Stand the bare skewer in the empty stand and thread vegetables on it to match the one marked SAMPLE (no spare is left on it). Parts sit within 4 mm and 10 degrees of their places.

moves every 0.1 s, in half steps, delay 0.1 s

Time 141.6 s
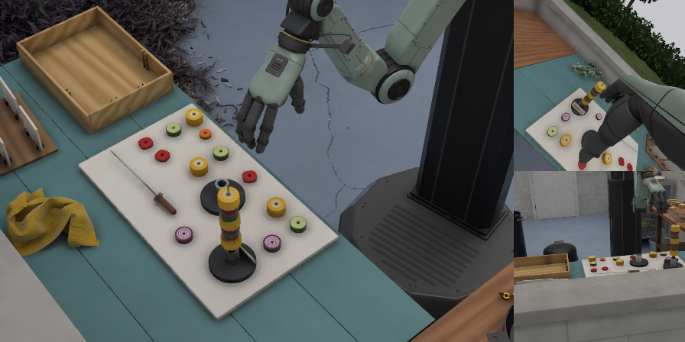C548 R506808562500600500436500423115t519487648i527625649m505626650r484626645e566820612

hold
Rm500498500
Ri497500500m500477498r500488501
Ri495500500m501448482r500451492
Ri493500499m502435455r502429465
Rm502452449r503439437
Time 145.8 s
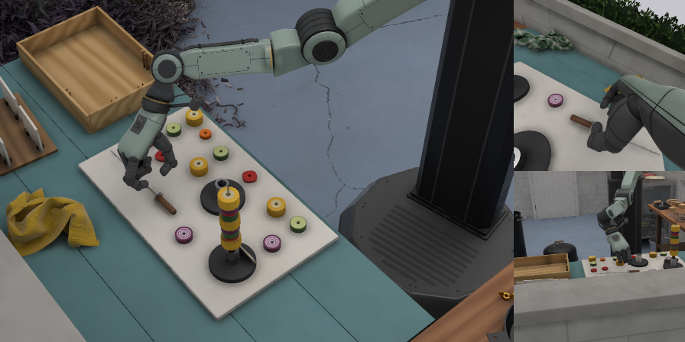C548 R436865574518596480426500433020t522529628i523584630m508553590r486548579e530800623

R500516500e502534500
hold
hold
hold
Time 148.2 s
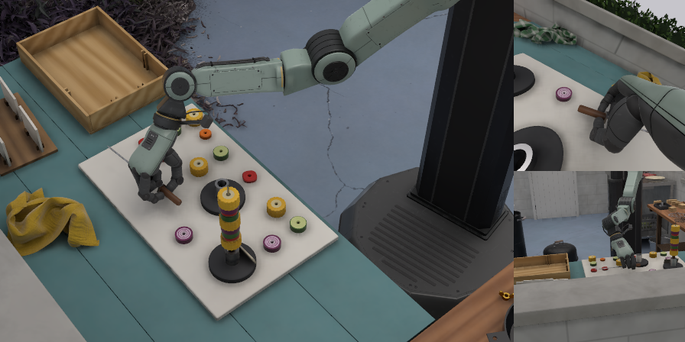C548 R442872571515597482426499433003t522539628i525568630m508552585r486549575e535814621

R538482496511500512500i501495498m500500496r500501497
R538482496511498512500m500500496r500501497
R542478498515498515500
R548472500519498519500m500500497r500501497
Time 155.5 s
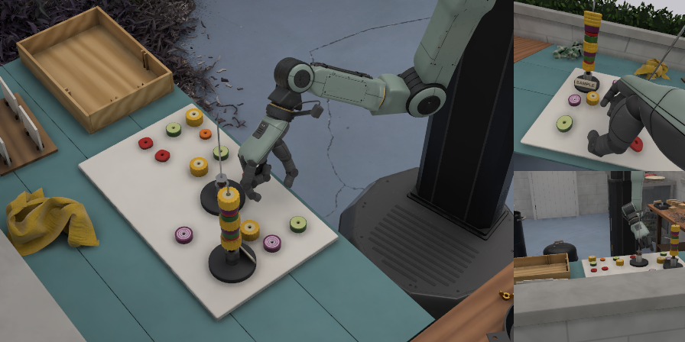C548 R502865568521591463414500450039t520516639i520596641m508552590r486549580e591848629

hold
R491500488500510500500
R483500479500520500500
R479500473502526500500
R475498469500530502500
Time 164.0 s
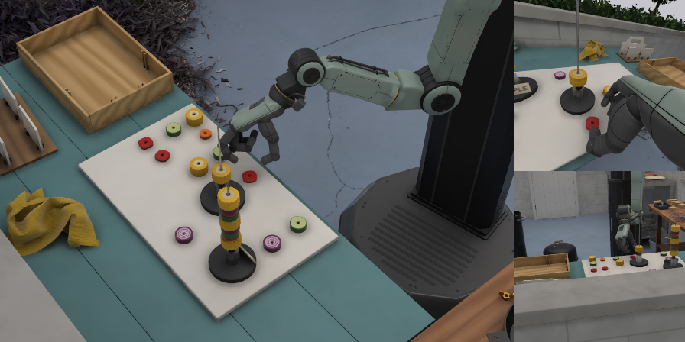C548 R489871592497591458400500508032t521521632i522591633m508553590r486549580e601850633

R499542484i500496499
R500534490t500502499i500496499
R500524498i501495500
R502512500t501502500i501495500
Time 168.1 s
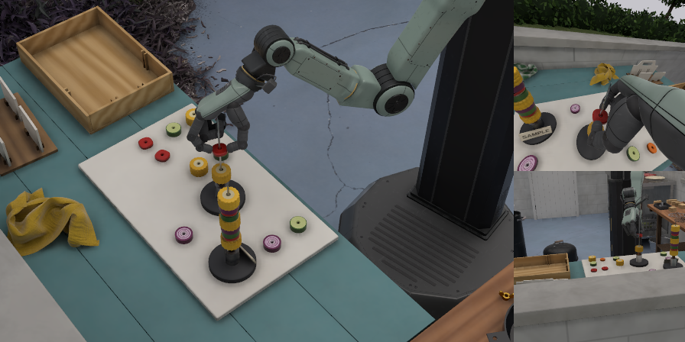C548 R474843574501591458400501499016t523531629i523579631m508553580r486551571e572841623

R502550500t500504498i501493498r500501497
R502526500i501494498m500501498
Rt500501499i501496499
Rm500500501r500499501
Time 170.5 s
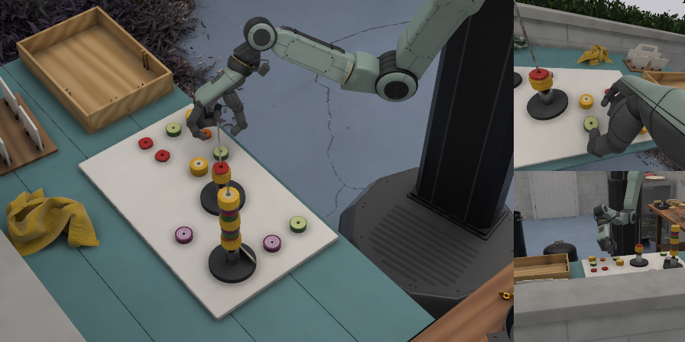C548 R471867612508591459402500482035t520519635i521594636m508553589r486548580e577844638

R502520492t502505494i501495494
R503540484i501495495
R503546482t501504496i501495497
R503544484t500502499i500496500
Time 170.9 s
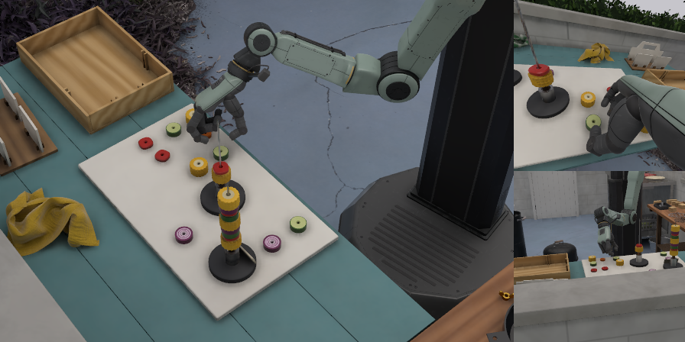C548 R471871611508591459402500482029t522523630i522589631m508553589r486548580e578844638

R504534490t500502500i501495500
R502524496i500495500
R500512500t501503500i501495500
Rt500505500i500495500
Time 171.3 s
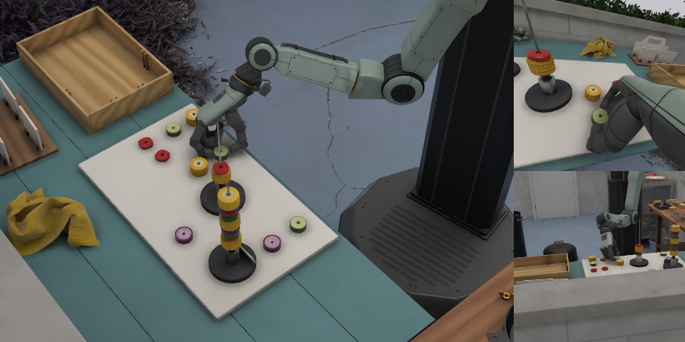C548 R472879608508591459402500482023t522526629i523584630m508553589r486548580e580845637

Ri500495500
Rt500500499i500499499
Rt500502499i500497499m500500499r500500498
R500494498t501504498i501495497m500500496r500500496
R500468496t501505499
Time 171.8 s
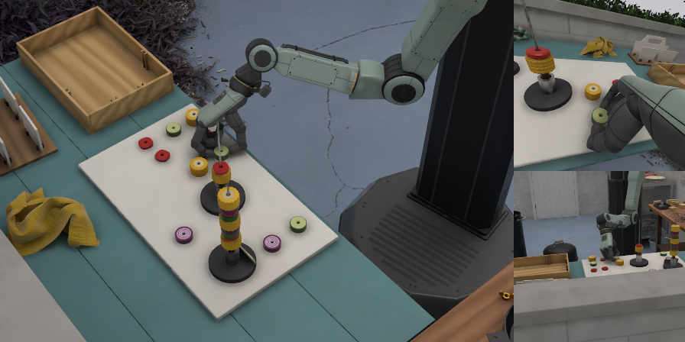C548 R472879608508591459402500482019t522528629i523580630m508553589r486548579e581845637

R500438492500502500500t500506499i501493498m500500496r500500496
R501418482500508500500m500500496r500500497
R503410470500514500500m500500496r500500497
R502406462500518500500t500505498m500500496r500501497
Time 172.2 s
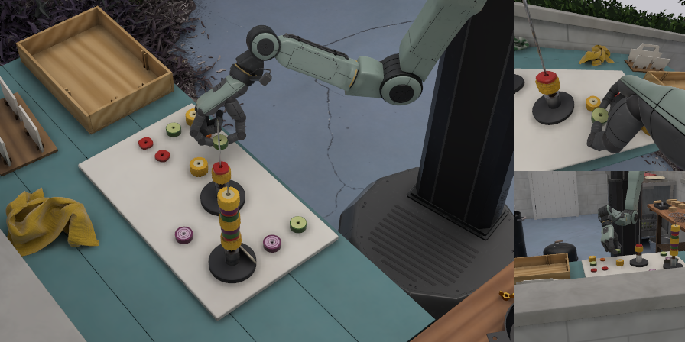C548 R472865605505591458401500486018t523530629i523580631m508553583r486548574e579845636

R502406460500518498500
R504406460500516498500m500500496r500501497
R502406460500516500500
R502406460500518500500m500500497r500501497
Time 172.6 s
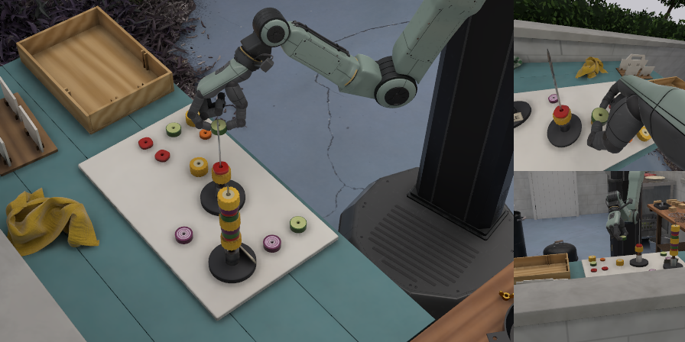C548 R472844597500591458400500500017t523530629i523580631m508553579r486549571e574843632

R502406458498518500500m500501498
R504406458498516500500
R504406460500516498500r500502499
R502410458502520498500
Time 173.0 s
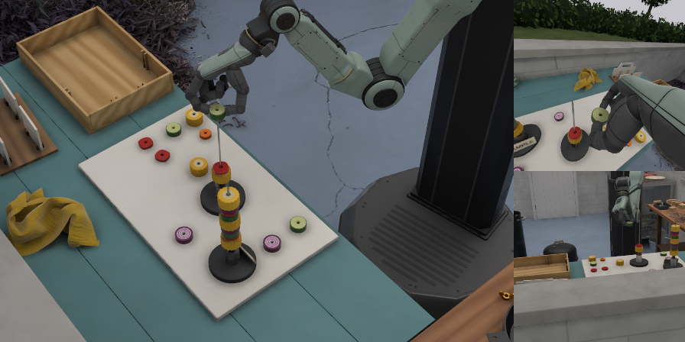C548 R473823588494590458401500514017t523530629i523580631m508554576r486550568e565838625

R504420454500522500500
R506456448500522500500
R507492446500520500500
R504506464
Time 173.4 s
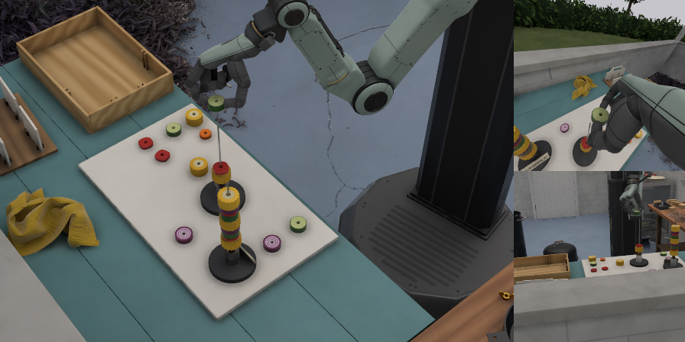C548 R473810577487590459405500531017t523530629i523580631m508554576r486552568e556831614

R502504490500502500500
hold
hold
R500514500
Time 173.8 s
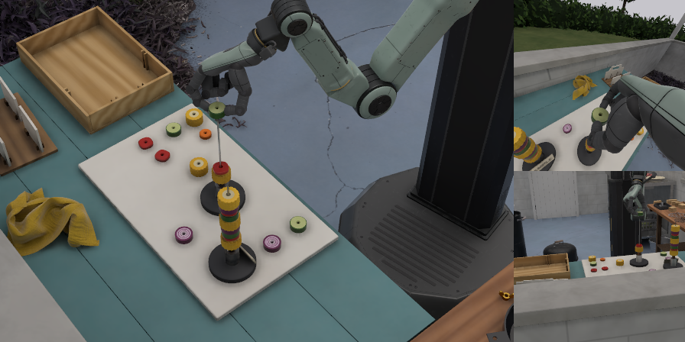C548 R474811574486590460406500533017t523530629i523580631m508554576r486552568e557831611

R500530498
R500534500
R500536502
R500554502
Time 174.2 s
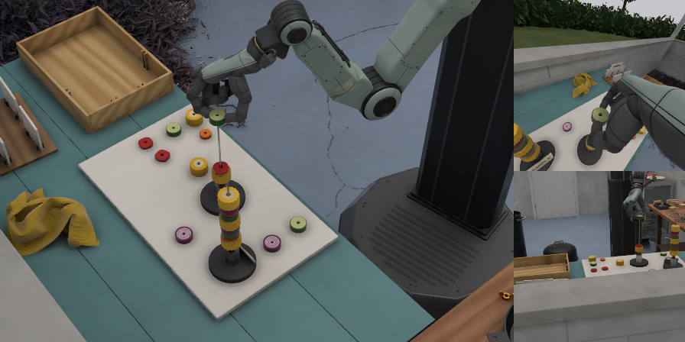C548 R474817574486590460406500533017t523530629i523580631m508554576r486552568e560833612

R500570500
R500582498
R500586500
R500588500
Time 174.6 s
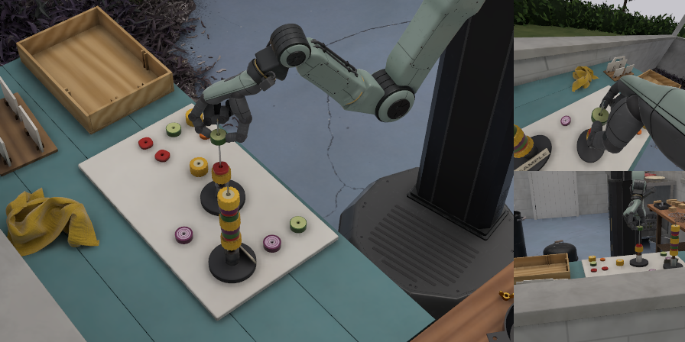C548 R473833574486591460406500533017t523530629i523580631m508554576r486552568e569839616

R500584500
R502568500
R502548500
R502524500
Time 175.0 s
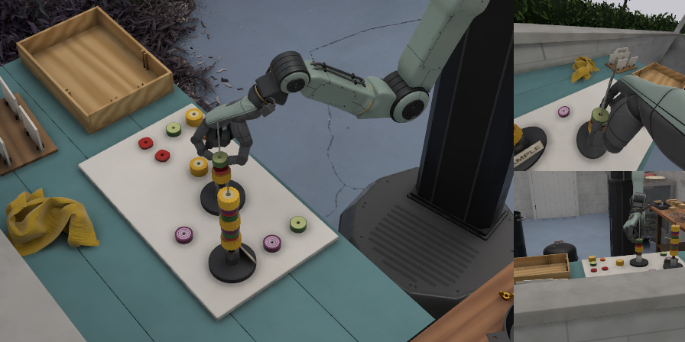C548 R474849574486591460406500533017t523530629i523580631m508554576r486552568e578843620

R500506500
hold
hold
R500496500t499503499i501495498
R502494506t500501499i501498499
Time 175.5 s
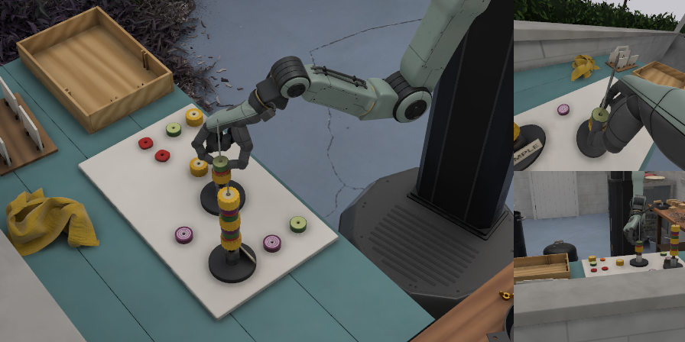C548 R474851574486590460406500533017t523530629i523580631m508554576r486552568e580844621

R509494528t500499500i500501500
R522496551
R546504548t500499500
R565510525t499497500i499504500m500499504r500498503
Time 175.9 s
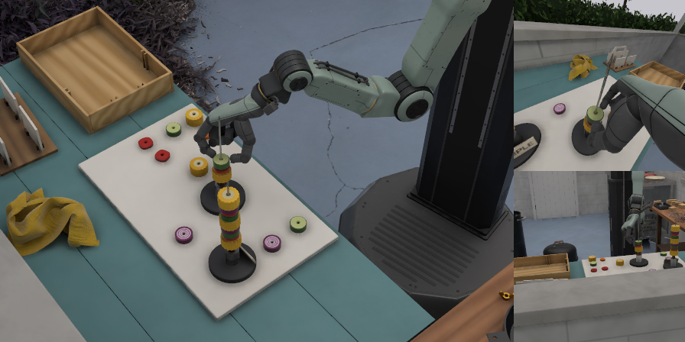C548 R476850580486590460406500533019t523530629i523581631m508554576r486552568e583845624

R578520492t499494500i499507500m500500507r500499506
R583528466t498491504i498509502m500500507r500499506
R574534446502500498500t495490509i498510507m500500507r500499507
R561536433t498494507m500499506r500499505
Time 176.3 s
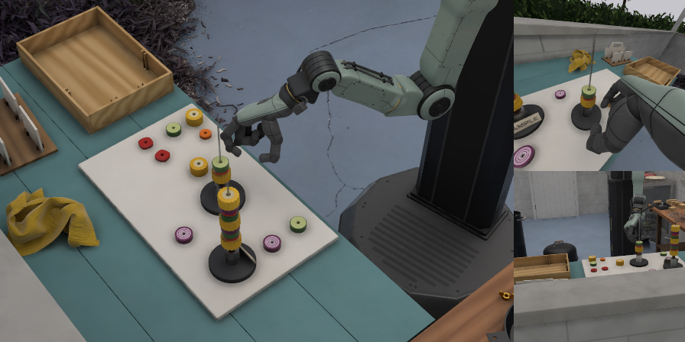C548 R492854580485590460406500533027t522524630i522588631m508554582r486551573e597849628

R542540420t497498504m500499505r500498505
R526538413
R514532407m500500502
R508526408500500500500t501500500
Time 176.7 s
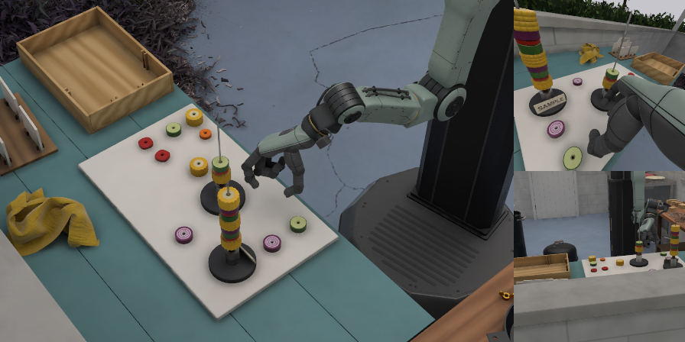C548 R502863563486591461406500534036t518518637i520595638m508552589r486548579e602849627

R502518420t502499499
R499510438
R498504466t501500500
R500500490
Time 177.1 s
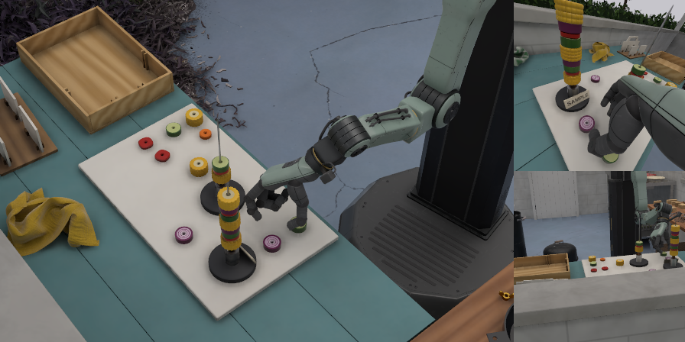C548 R503867545486591461406500534036t520518636i520595638m508553590r486548579e597848619

hold
hold
R496520494t501502497i501498497
R493540486t502505492i502495493
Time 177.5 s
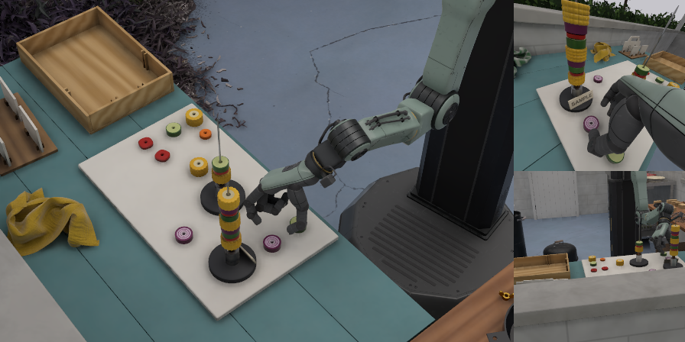C548 R503867544486591461406500534036t520518637i520595638m508553590r486548579e596847618

R493546484498500500500
R495542484t501504495i501496496
R498534490t500503498i500496498
R498524496i500496499
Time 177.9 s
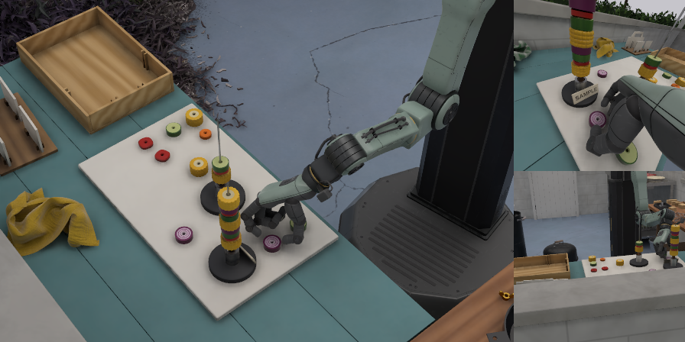C548 R502876540486591460406500534028t522523629i522589631m508553590r486548579e596847618

Rt500502500i500495500
R500502502t501502500i501495500
Rt501505500i501495500
Ri501495500
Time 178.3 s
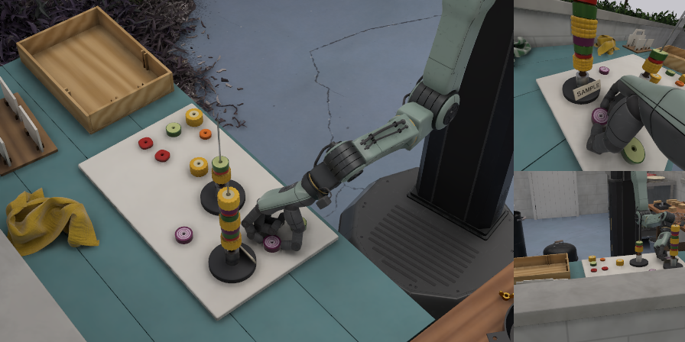C548 R501880540486591460406500534023t522526629i523584630m508553590r486548579e597848618

R500500500t500500499i500499500
R500496500t500501499i500498499m500500498r500500499
R500470502t500504499i500496498m500499496r500500496
R498440506500498500500i501495498
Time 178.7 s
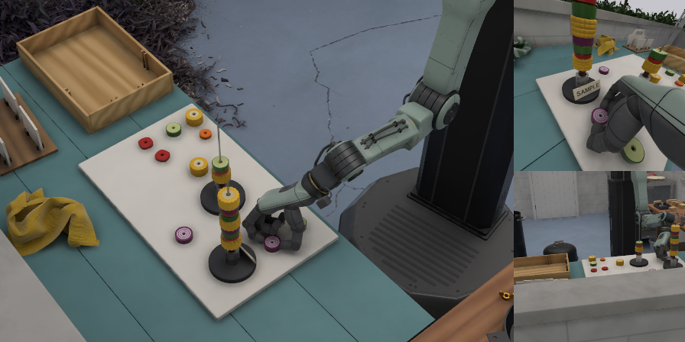C548 R501879540486591460406500534021t522527628i523582631m508553589r486548579e597848618

R495422518500496500500t500506499i501494498m500500496r500500496
R493414528500496500500i501493498m500500496r500500497
R492410534500494500500m500500496r500500497
R492410536500494498500m500500496r500501497
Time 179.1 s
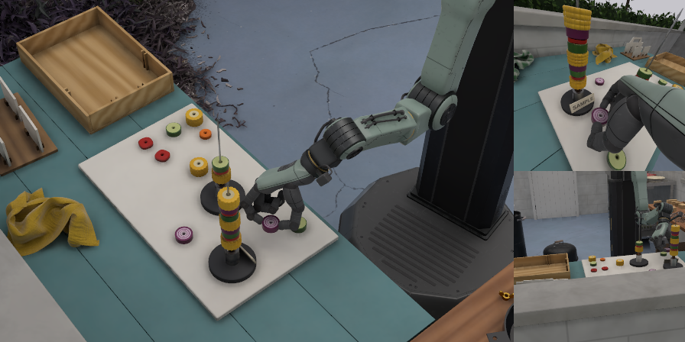C548 R500863544486590459405500532019t522529629i523581630m508552584r486548574e595847617

R490410537502494498500t500505498m500500496r500501497
R490408535502494500500
R486410537500494500500m500500496r500501497
R482412535500494500500
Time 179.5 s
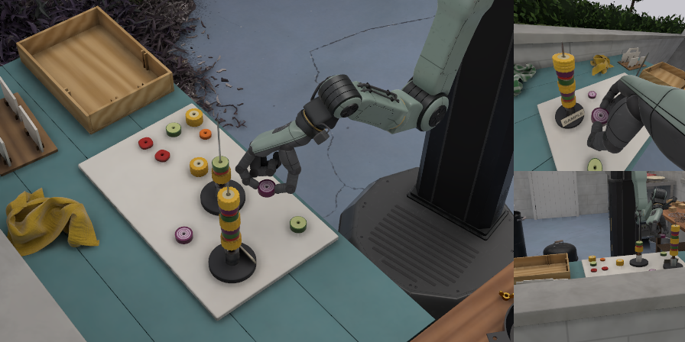C548 R499843552488591459404500527018t522530629i523581630m508552579r486549571e588845615

R474412533500494500500
R465414532500494498500m500502499r500502498
R455420532500494498500
R447426532502494500500
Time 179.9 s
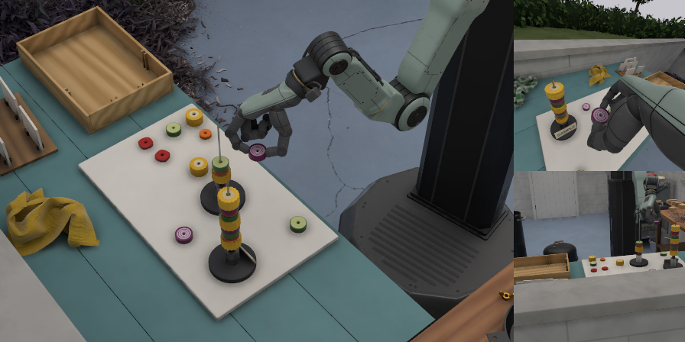C548 R493824559490590458403500523018t522530629i523581630m508553576r486551568e575840611

R438442541502494500500
R432460549500494500500
R438484549500496500500
R452500540500496500500
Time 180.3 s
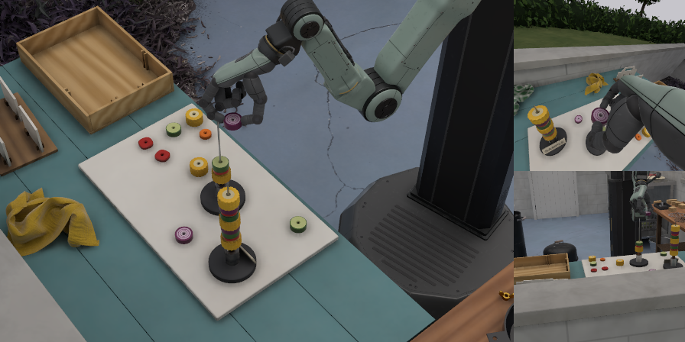C548 R480811568493591458402501518019t522530629i523581630m508554576r486552567e559832611

R475504521
hold
R502500500
hold
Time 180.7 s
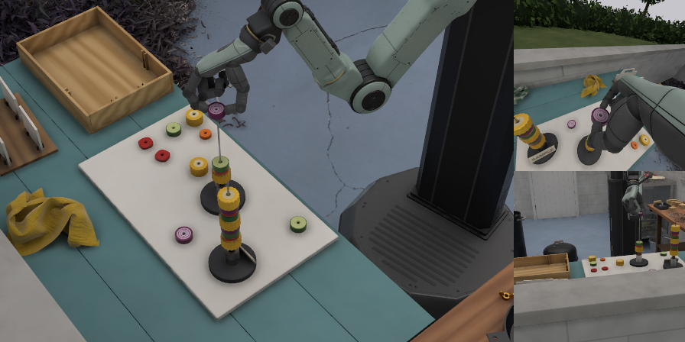C548 R473811574494591458401501516019t522530629i523581630m508554576r486552567e555830614

R500502500
R500516500
R502532500
R502540498
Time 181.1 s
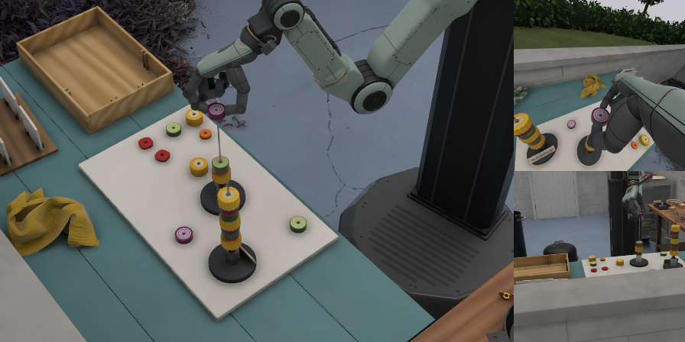C548 R473812574494591458401501516019t522530629i523581630m508554576r486552567e556831615

R500546498
R500566500
R500586502
R500596500
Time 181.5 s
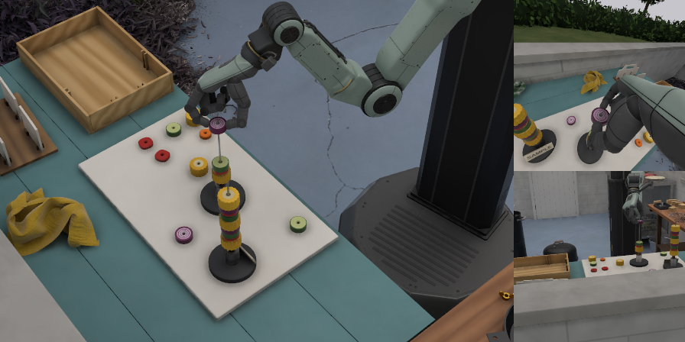C548 R474824574494591458401501516019t522530629i523581630m508554576r486552567e563836617

R500594500
R502580500
R502558500
R500530500
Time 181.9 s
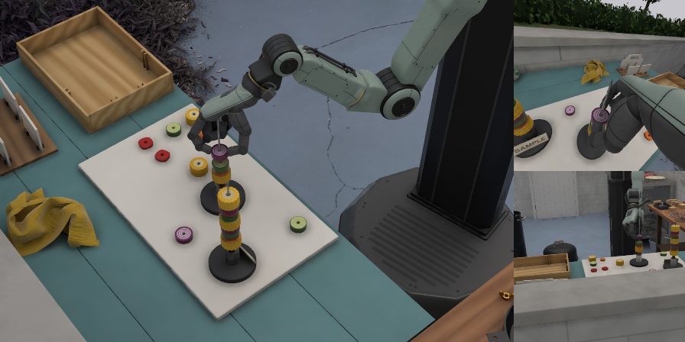C548 R474844574494591458401501516019t522530629i523581630m508554576r486552567e574842621

hold
hold
hold
R500498500t500503499i501495499
R500496506t500501500i500498500
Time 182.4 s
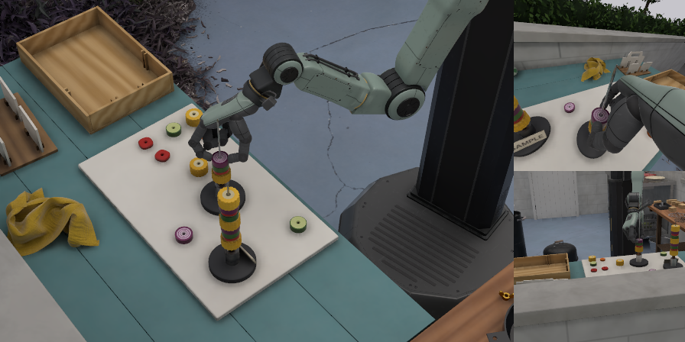C548 R474848574494591458401501516019t522530629i523581630m508554576r486552567e576843622

R505494532t500499500i500501500
R507498560
R491516574t500499499i500501499
R469536574t500497500i500503500m500499503r500499503
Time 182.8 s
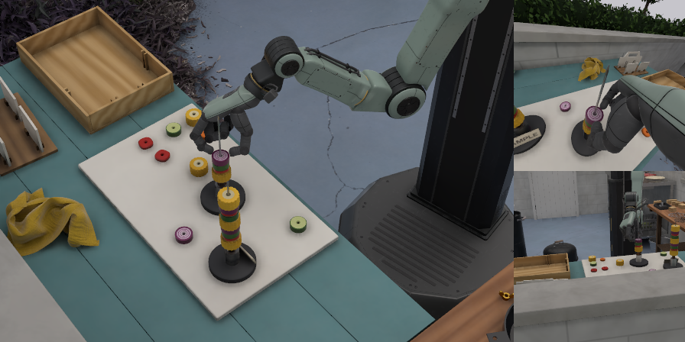C548 R474847581494591458401500516020t523529629i523582631m508554576r486552567e578844625

R453556564500500502500t499494500i499507500m500498508r500499506
R444566553t497491505i498509503m500498509r500499506
R450562544t497490511i498508508m500499508r500499506
R460548536500502502500t496494510i498508510m500500506r500499506
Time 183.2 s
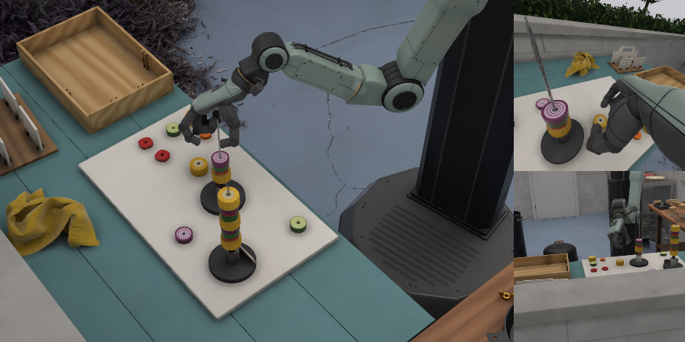C548 R465858595493591458401500516028t522523630i522588631m508552583r486551572e577844630

R477526519t498497505r500498505
Rt498499502r500498504
R500500498m500501501r500499502
Rt501499501
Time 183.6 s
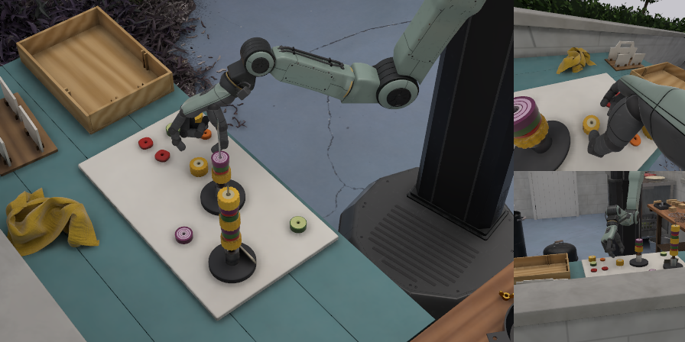C548 R460865600493590458401500516038t518517639i520596641m508552589r487549579e575843632

R500504498t503502495i500498497
R498520492t503505491i501495492
R497538486i501495492
R497544484500500498500t502504493i502496492
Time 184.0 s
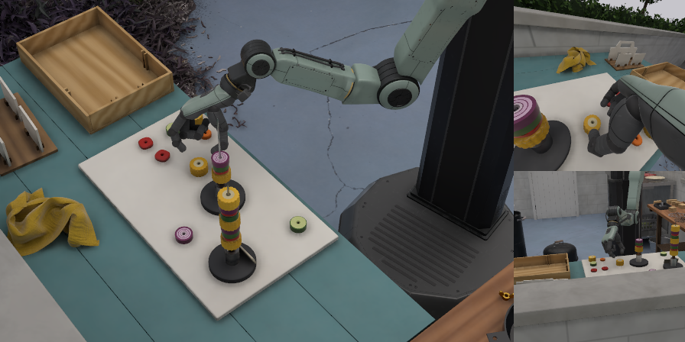C548 R459867599492590458401499517035t520519635i520594638m508553589r487548580e576843631

R497542484t501504496i501496496
R498534490i501496498
R500524496t500503500i500495500
R500510498i501495500
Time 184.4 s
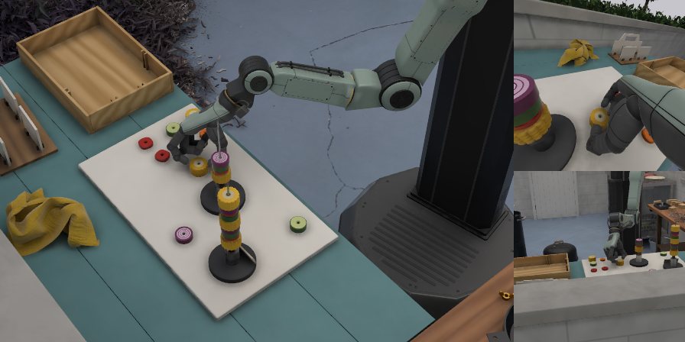C548 R459876596493591458401500517027t522524629i522588630m508553589r486548580e577844630

Rt501502500i501495500
Rt501500500i500499500
Rt500503499i500498499m500500499r500500499
Rt500505498i500497498m500500496r500500497
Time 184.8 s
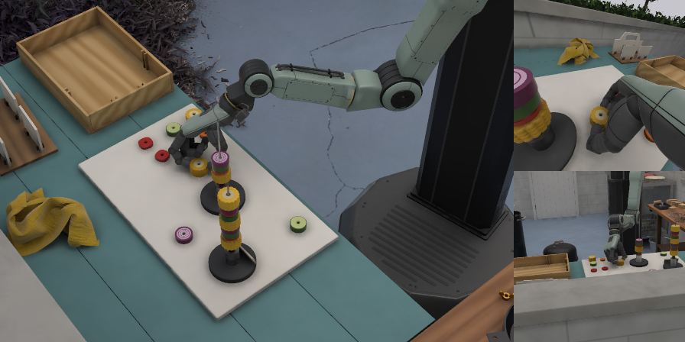C548 R459877596493591458401500517024t522525629i523584631m508553589r486548580e577844630

R500496500t500506498i501495498r500500496
R502470500m500500496
R504438498502502500500t500505499i501494498m500500496r500500497
R508416492502506500500m500500496r500500497
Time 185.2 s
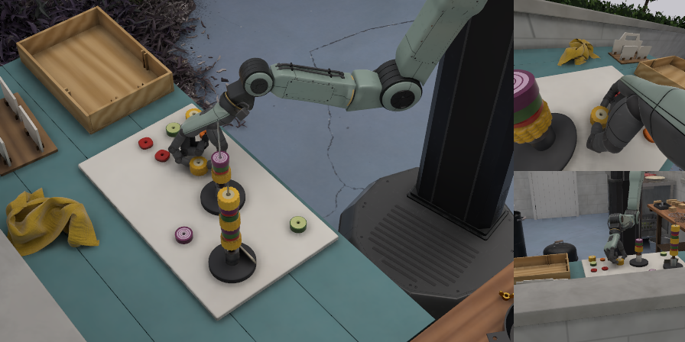C548 R459875596493590458401500517022t522527628i523584630m508553585r487548576e577844630

R511408485500510500500m500500496r500500497
R513404481500510500500m500500496r500501497
R515402479500510498500r500501497
R515400479500510498500m500500497r500501497
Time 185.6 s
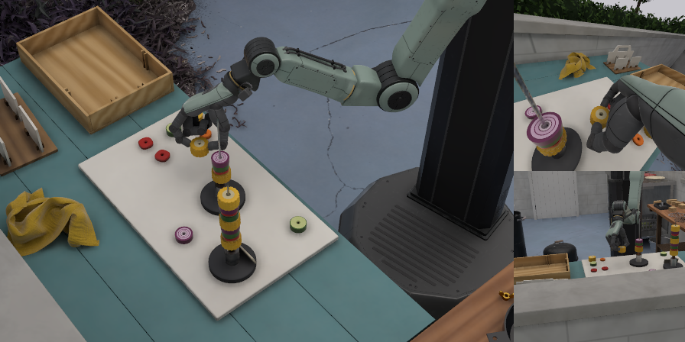C548 R461855593490591459403499523022t522528629i523584630m508553580r487549572e574842628

R515402479500510498500m500501497r500501497
R515402479500512500500
R515402479500512500500
R515402479500510498500r500502499
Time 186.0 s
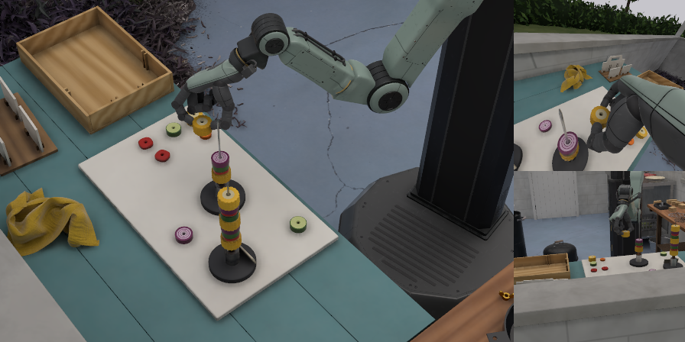C548 R464833589486591460405499532022t522528629i523584630m508554576r486550569e566838623

R517404477500510498500
R522412467500514498500
R528426455502518498500
R530458447502516500500
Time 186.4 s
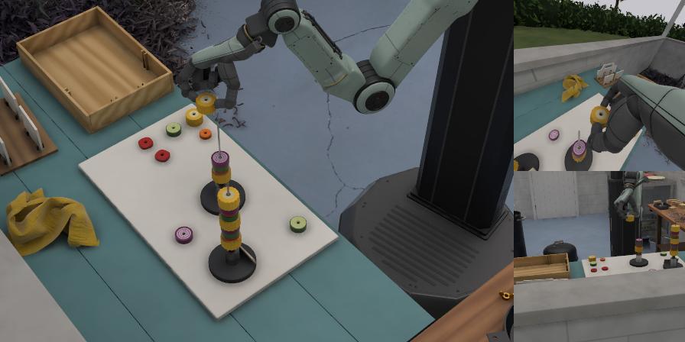C548 R468813584483590461409500541022t522528629i523584630m508554576r486552568e557831615

R530492449500514500500
R519506469
hold
R498500500
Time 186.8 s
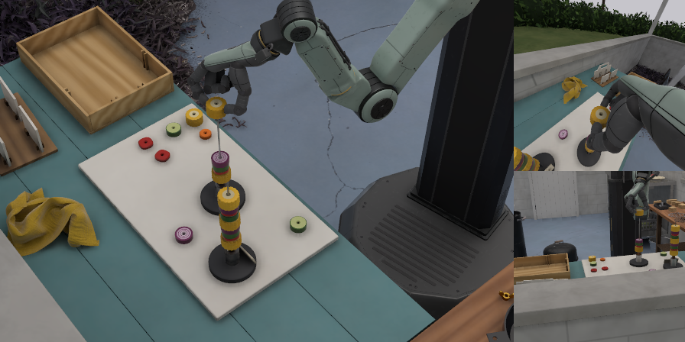C548 R474808574479591463413500550022t522528629i523584630m508554576r486552568e557829606

hold
R500502500
R502516500
R502530500
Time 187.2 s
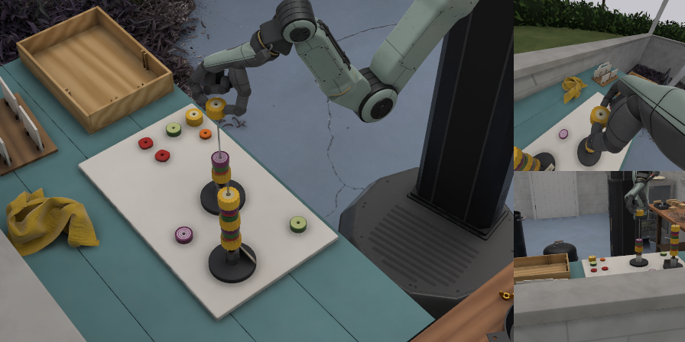C548 R473809574479591463413500549022t522528629i523584630m508554576r486552568e557829606

R500536500
R500540500
R500558500
R500578500
